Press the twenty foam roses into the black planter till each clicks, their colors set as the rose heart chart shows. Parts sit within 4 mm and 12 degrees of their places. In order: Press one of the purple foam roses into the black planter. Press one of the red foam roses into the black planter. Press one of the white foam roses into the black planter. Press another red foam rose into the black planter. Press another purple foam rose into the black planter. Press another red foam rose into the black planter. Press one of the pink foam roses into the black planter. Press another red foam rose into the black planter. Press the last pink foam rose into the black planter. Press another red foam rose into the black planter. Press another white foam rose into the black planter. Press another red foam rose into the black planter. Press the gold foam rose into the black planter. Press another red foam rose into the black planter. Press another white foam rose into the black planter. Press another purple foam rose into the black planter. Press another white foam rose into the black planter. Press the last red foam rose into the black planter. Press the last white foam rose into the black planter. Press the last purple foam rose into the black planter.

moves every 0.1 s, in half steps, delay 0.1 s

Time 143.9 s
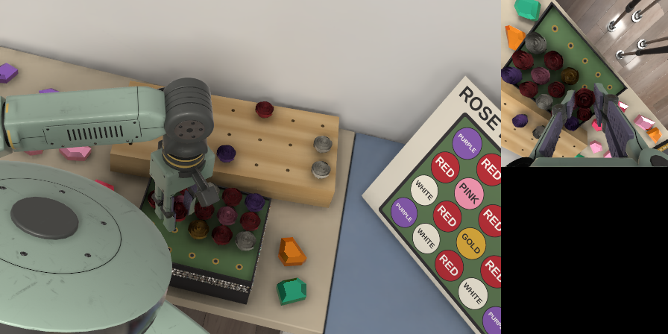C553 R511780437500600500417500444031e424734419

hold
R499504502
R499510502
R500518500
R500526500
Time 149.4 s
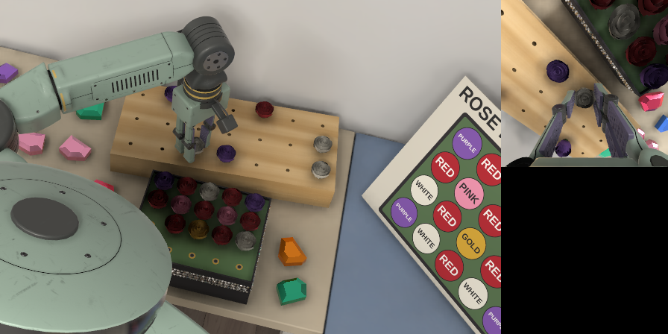C553 R518791481500600500422500437031e440740436

R495422485
R485434461500504500500
R476450438
R468472419499504502500
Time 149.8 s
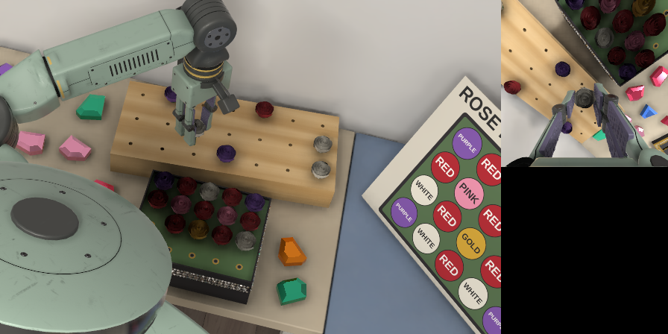C553 R516775477500600501421501438031e439733433

R465490413497504501500
R465500408497504501500e449496449
R465502405497504501500
R464502407497504501500
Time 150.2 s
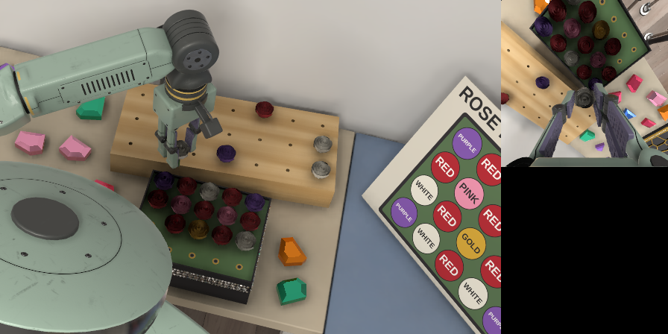C553 R510771462500600501420501440031e429731424

R465508413498504499500
R472524428498504499500
R481540449497504501500
R490542473
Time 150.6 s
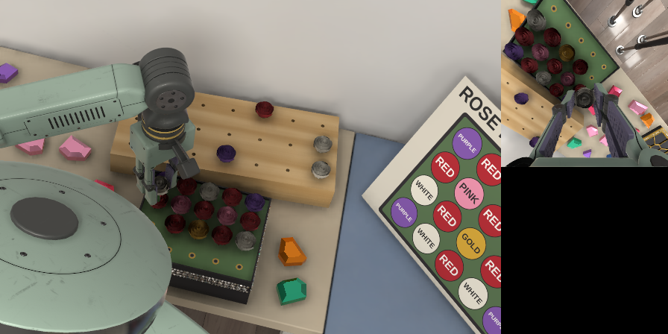C553 R503773442500600502418501443031e419734413

R498532492498502499500
R501518498
hold
R500500500
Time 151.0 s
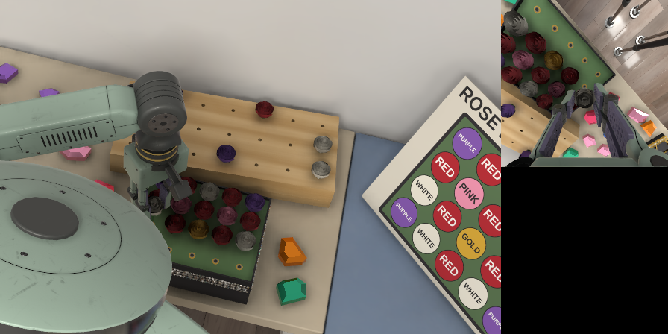C553 R502780439500600500417500444031e417738412

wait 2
R498504499
R497510501
R497520501
R500526500
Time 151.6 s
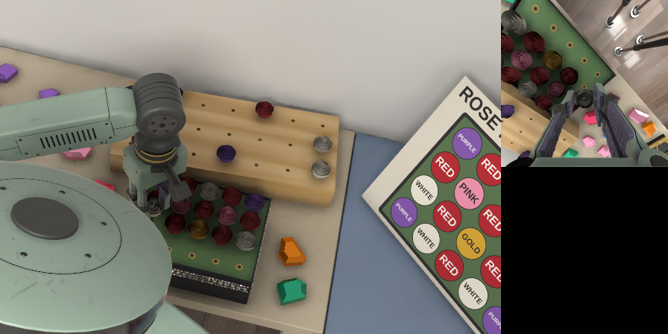C553 R501780438500600500417500444031e417739412

R501532498
R500532500e498508499
R500528500
R500526500499500502500
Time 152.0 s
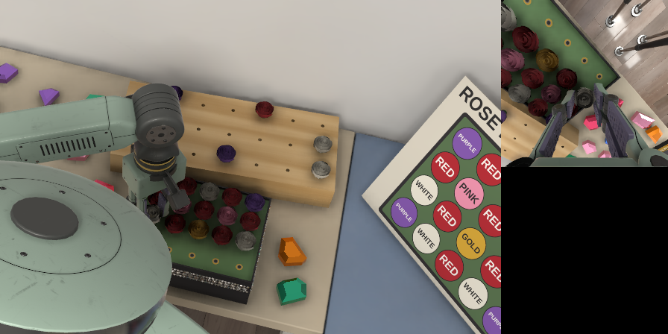C553 R501786439500600500417501444031e416741412

R500518500
R500510500
hold
hold
R500504500500500500514
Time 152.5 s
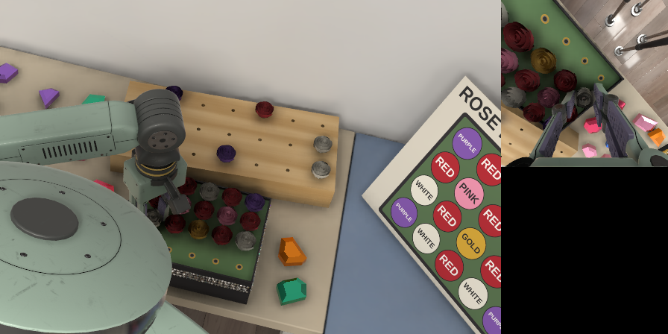C553 R501789439499600500417500444031e416741413

R500502500500500500511
hold
hold
hold
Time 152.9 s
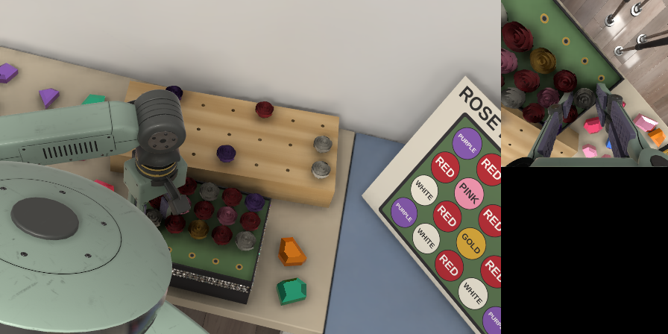C553 R501789439499600500417499444042e416742413

R500494500
R500476500
R500454500
R507438508500498500500
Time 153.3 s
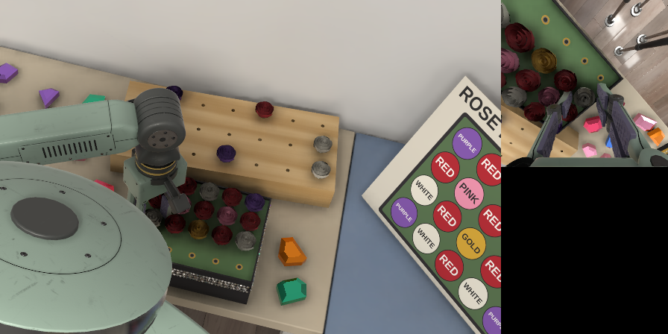C553 R501787439500600500417500444042e416741413

R517434522
R536450549500496500500
R556470572500496500500
R566488585500496500500e569472564
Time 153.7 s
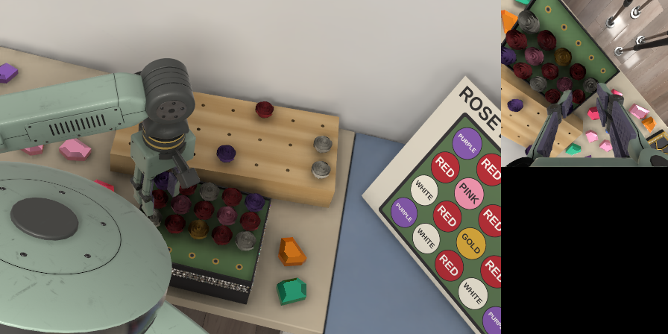C553 R505775443500600500418500443042e421734416

R568496590500496500500e572478563
R570500591501496498500
R571504592503496499500
R568512590503496499500
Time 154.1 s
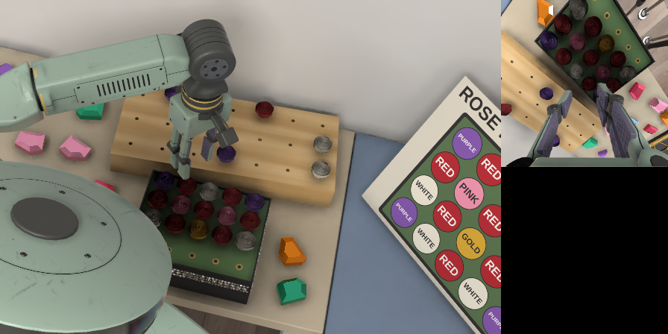C553 R519773461500600499420499440042e436730430

R563522583503496499500
R545544561503496499500
R525560533503496499500
R508556514
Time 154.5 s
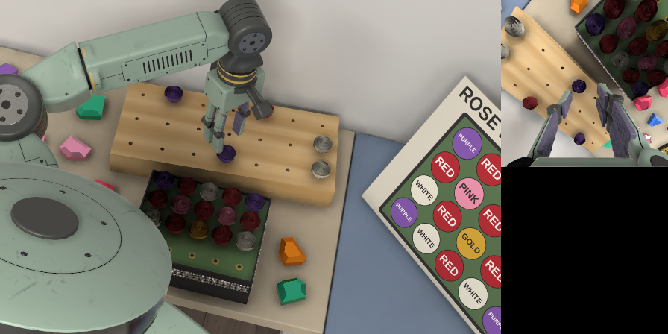C553 R531778477500600499421499438042e451732440

R504540505
R502520501
hold
hold
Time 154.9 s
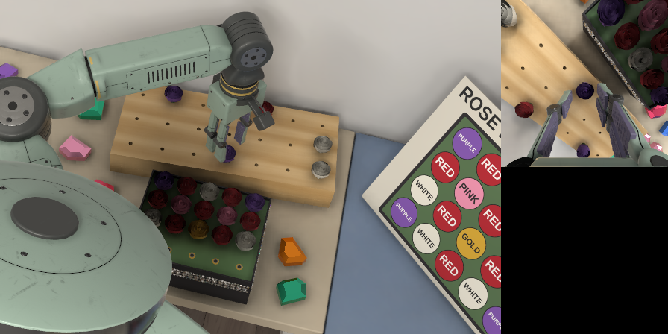C553 R532786479500600500422500437042e451736442

hold
hold
R499516497
R500530496
R501534498
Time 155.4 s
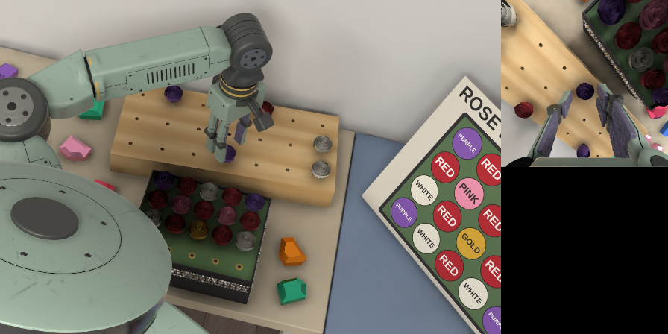C553 R532787479500600500422500437042e450736442

R500526500500498500481
R500516500
R500508500
hold
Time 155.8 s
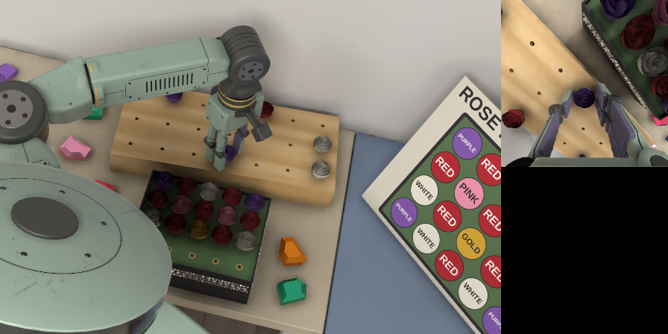C553 R532793479500600500423500437036e450739442

hold
hold
hold
R500498500
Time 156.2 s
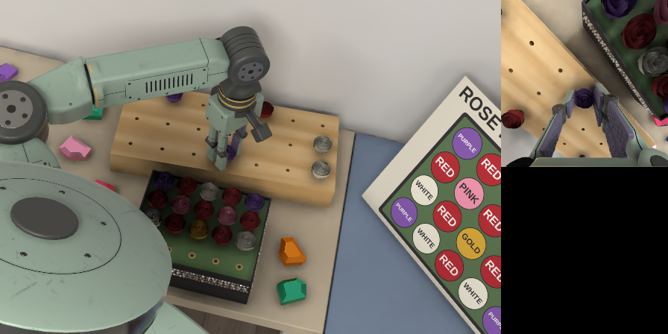C553 R532793479500600500423500437031e450739442

R500490500
R500464500
R501440498
R501424491500502500500
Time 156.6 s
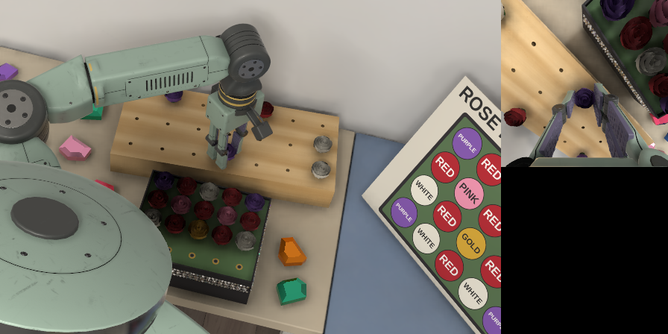C553 R532791479500600500423500437031e450738442

R503424479
R505434452499504502500
R507448428499504502500
R510472411500504500500
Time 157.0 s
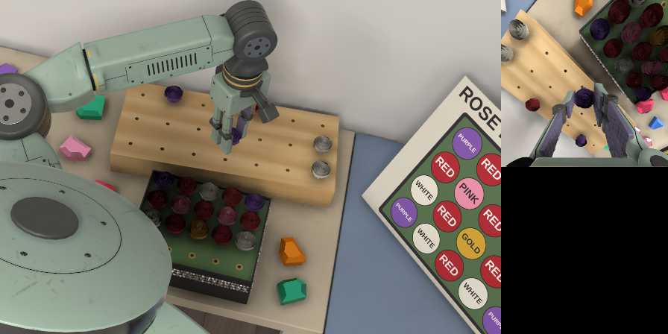C553 R533776476500600500422500437031e451730439

R511488402e486478480
R512498400497504501500e489480482
R513500399497504501500e495500497
R513502399e499516509
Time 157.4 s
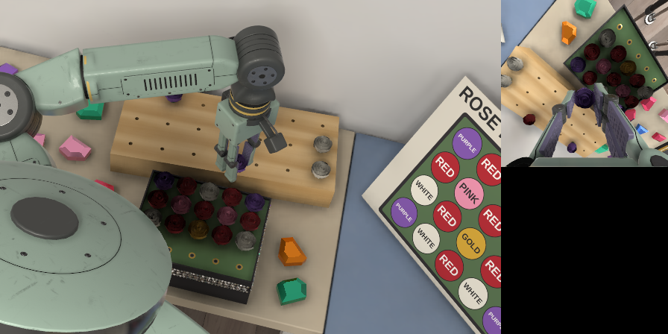C553 R535771455500600501420500440031e448725435

R511502402498504499500e503510506
R511504398
R512508400498504499500
R510524420497502501500e518518520
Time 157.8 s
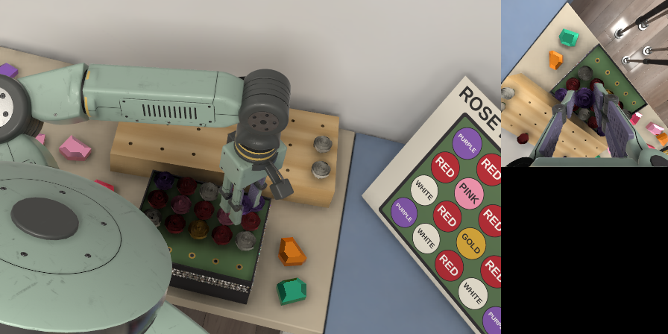C553 R537771437500600501419500442031e448726436

R507540444497502501500e520536530
R505542468e512532523
R501532487500502500500
R499516497
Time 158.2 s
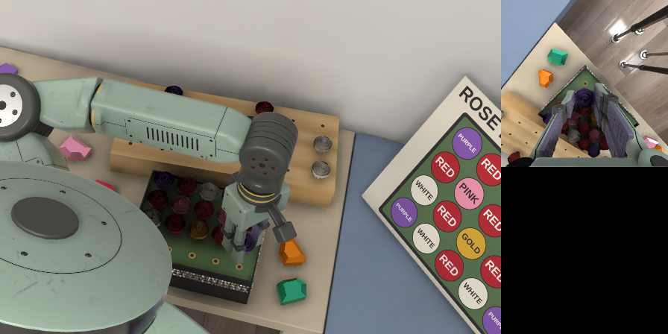C553 R539778421500600500418500443031e451730440

hold
hold
hold
hold
R500504500
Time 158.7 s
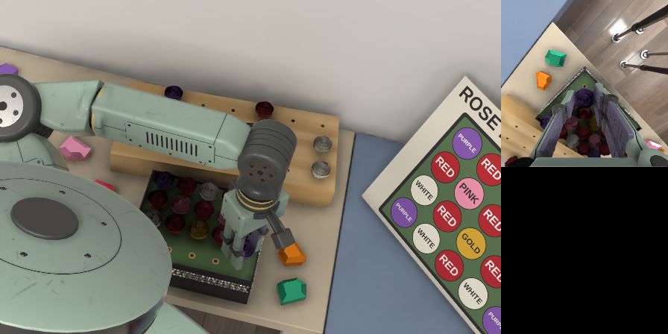C553 R539780421500600500417500444031e451731440

R500510500
R500520500
R500528500
R500532500
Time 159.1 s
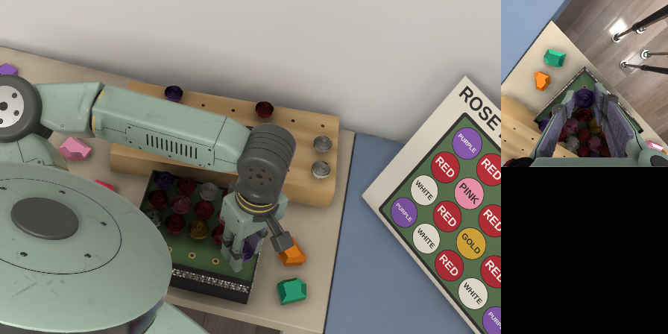C553 R539782421500600500417500444031e451731440

R502532501
R502528501
R500524500
R500514500
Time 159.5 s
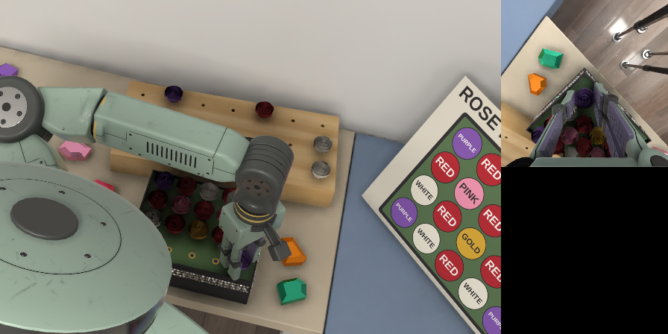C553 R539788421499600500417500444031e451734441

hold
R502506501498500499500
hold
R502506501498500499515
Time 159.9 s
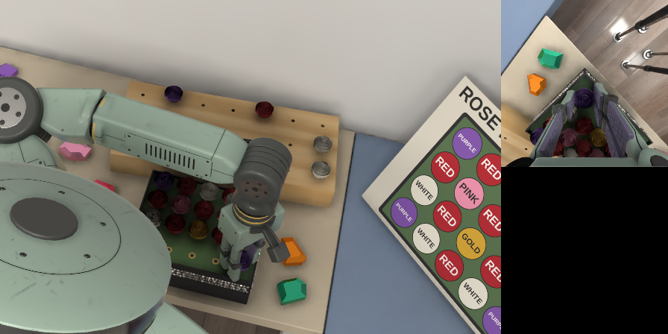C553 R539789421500600501417500444031e451734441

R502504501500500500511
hold
R500500500
hold
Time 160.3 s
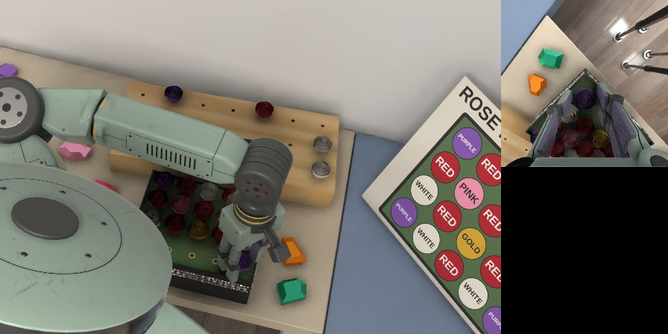C553 R539789421500600500417500444042e451735441

R498498499
R500494500
R500476500
R501454503
